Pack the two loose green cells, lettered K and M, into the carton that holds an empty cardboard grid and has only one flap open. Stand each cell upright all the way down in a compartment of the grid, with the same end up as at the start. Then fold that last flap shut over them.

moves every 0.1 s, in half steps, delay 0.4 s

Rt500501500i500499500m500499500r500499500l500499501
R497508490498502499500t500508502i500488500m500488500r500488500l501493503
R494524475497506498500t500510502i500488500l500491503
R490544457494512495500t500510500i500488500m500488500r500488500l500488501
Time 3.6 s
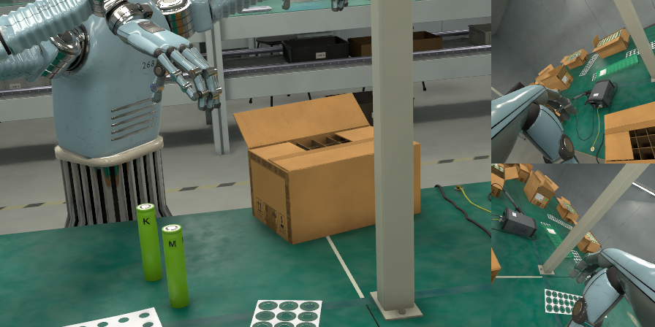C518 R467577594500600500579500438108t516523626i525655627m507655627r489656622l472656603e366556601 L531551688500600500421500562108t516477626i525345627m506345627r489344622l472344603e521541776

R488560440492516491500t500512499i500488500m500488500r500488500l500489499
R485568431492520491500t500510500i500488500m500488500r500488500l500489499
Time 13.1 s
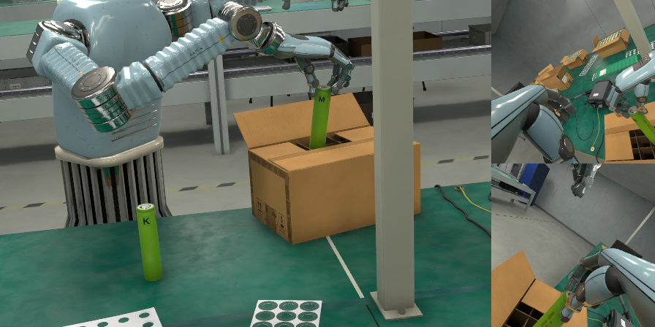C518 R532589649508598516593486535026t517569627i525612627m506612628r489607623l472609606e428578607 L532551688500600500422500562108t516477626i525345627m506345627r489344622l472344603e521541776

hold
R497496500
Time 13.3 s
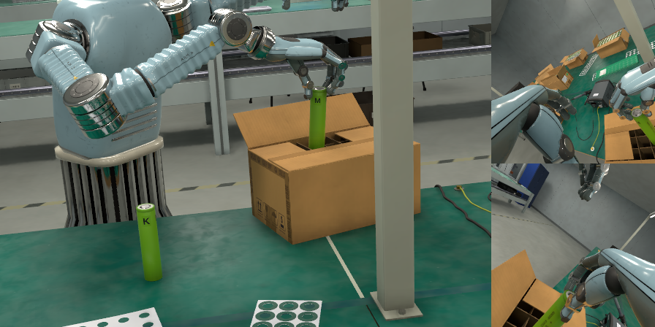C518 R529590650515598513592482535026t517569627i525612627m506612628r489607623l472609606e424581605 L532551688500600500422500562108t516477626i525345627m506345627r489344622l472344603e521541776

R496502502498500499500
R491514505496500495500
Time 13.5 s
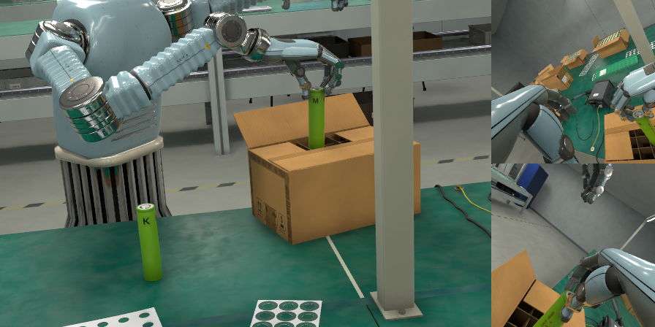C518 R529590651517598513592480535026t517569627i525612627m506612628r489607623l472609606e423582605 L532551688500600500421500562108t516477626i525345627m506345627r489344622l472344603e521541776

R488524509496500495500
R492530507498500496500
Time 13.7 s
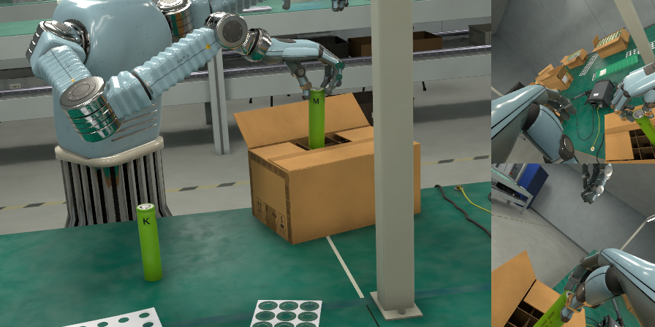C518 R529590651516598513592480535026t517569627i525612627m506612628r489607623l472609606e423582605 L532551688500600500421500562108t516477626i525345627m506345627r489344622l472344603e521541776

R495540504
R499552502498498499500
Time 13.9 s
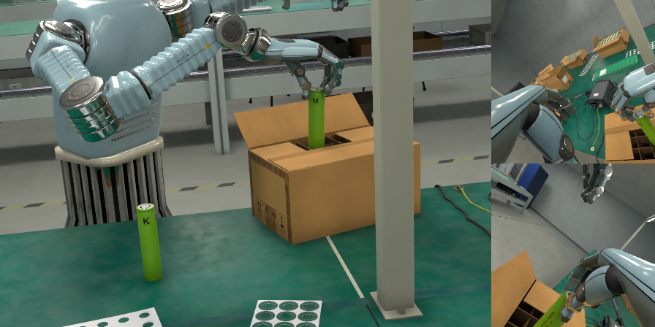C518 R529590651517598512591480535026t517569627i525612627m506612628r489607623l472609606e423582605 L532551688500600500421500562108t516477626i525345627m506345627r489344622l472344603e521541776

R499558502
R499556502500500500500
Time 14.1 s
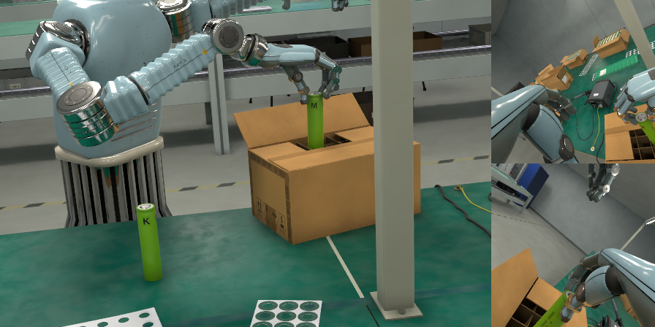C518 R527593652519598511591479535026t517569627i525612627m506612628r489607623l472609606e421584605 L532551688500600500422500562108t516477626i525345627m506345627r489344622l472344603e521541776

R498546499
R497534500
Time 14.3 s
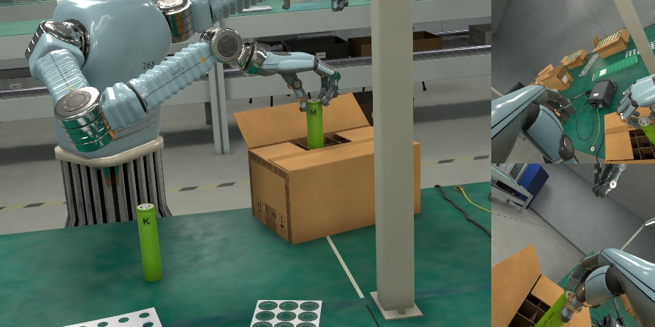C518 R527596652520598510591478536026t517569627i525612627m506612628r489607623l472609606e420587605 L532551688500600500422500562108t516477626i525345627m506345627r489344622l472344603e521541776

R499526502
R499520502
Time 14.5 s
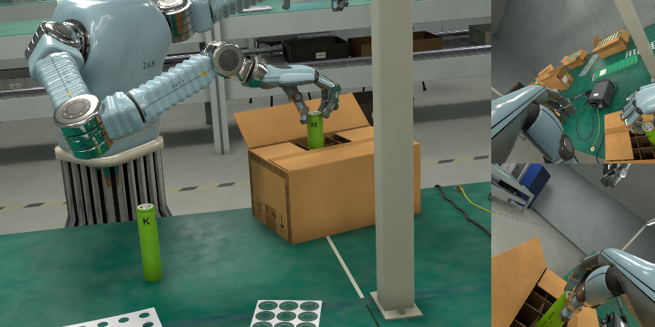C518 R527603652520598510590478536026t517569627i525612627m506612628r489607623l472609606e418591606 L532551688500600500422500562108t516477626i525345627m506345627r489344622l472344603e521541776

R499516502t500505499i500496499m500497499
Rt500501500i500499500m500499500
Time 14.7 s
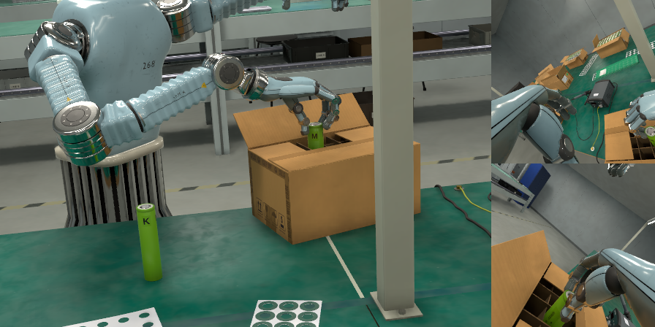C518 R527610652520598510591478536026t517569627i525612627m506612628r489607623l472609606e417594607 L532551688500600500421500562108t516477626i525345627m506345627r489344622l472344603e521541776

R500498500t500498499i500502500m500502500r500502500l500502500
Rt500496499i500504500m500504500r500505500l500505500
